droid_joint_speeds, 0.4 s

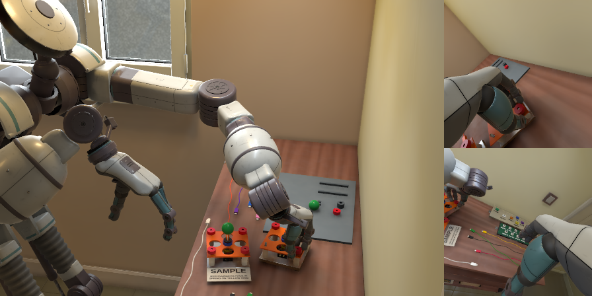R joints 83 65 -30 126 -113 98 -135, 618 -331 319, 0 0 -100, 100 0 0, 119, tips 21 -14 152, 30 130 154, 6 130 155. L joints 113 9 -101 63 64 -106 130, 874 46 73, 1 6 -100, -21 -98 -6, 28, tips 21 -34 153, 34 -82 155, 9 -82 154. Torso joints 465. Base. Camera 1216 -1279 1059, -35 82 -45, 92 40 1

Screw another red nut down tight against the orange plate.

[-0.01, 0.01, 0.00, -0.01, 0.00, -0.01, -0.01, 0.00, 0.000, 0.000, 0.000, 0.000, 0.000, 0.000, 0.000, 0.000, 0.000, -0.04, -0.03, 0.09, -0.14, 0.10, -0.05, 0.14, 0.84, 0.003, -0.019, -0.006, -0.003, 0.007, -0.003, 0.000, 0.005, -0.003, 0.000, 0.000, 0.000, 0.000]
